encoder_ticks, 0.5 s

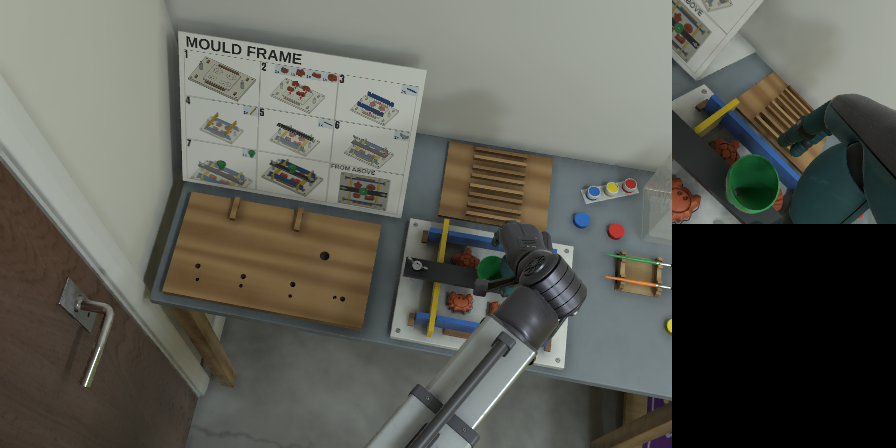R joints 31 88 112 27 -63 -47, 657 -269 129, -3 2 -100, 99 17 -2, 70, tips 15 5 122, 23 90 123, 6 90 123, -9 31 78, -18 33 68. Torso joints 672. Base. Camera 165 -93 1318, 40 8 -92, 18 -98 -1
2404,3045,112,2352,1336,1508,70,15,5,122,23,90,123,6,90,123,-9,31,78,-18,33,68,672,0,0,2048

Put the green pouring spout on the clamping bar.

2462,3106,123,2365,1270,1474,70,15,5,122,23,90,123,6,90,123,-9,32,78,-18,33,71,672,0,0,2048
